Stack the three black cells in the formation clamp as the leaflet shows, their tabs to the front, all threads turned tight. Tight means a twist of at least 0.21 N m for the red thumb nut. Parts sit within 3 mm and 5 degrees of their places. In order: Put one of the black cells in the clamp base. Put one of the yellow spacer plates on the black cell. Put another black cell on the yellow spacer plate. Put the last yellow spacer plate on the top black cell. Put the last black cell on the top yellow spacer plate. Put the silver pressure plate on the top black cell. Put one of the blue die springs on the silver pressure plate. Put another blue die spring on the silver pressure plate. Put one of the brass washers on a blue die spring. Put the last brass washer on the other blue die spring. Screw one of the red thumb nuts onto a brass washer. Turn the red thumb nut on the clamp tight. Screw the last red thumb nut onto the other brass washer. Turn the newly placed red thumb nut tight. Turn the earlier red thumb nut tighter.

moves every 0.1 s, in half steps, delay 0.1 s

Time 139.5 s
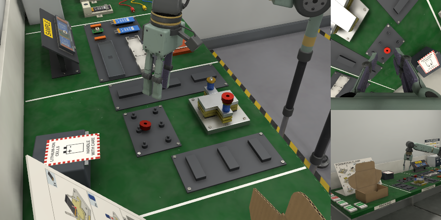C540 R495612406486598489455484412042e522577498

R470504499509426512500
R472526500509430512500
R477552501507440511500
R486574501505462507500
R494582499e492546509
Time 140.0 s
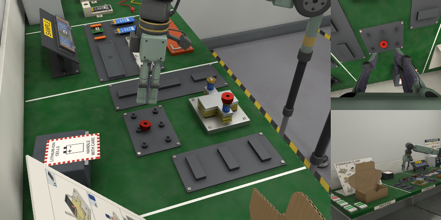C540 R488618406483598486519490402042e522581498

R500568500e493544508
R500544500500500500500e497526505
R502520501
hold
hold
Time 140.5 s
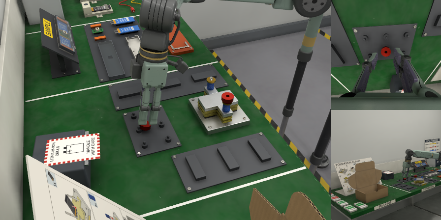C540 R487633406483598487526491404042e520589500

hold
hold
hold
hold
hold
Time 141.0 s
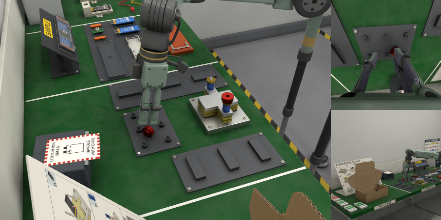C540 R487633406483598486525491404042e520589500

R498492499500500500495
R499482497497504501500
R506480490490514506500
R511484485482522511500
R513498482481526512500
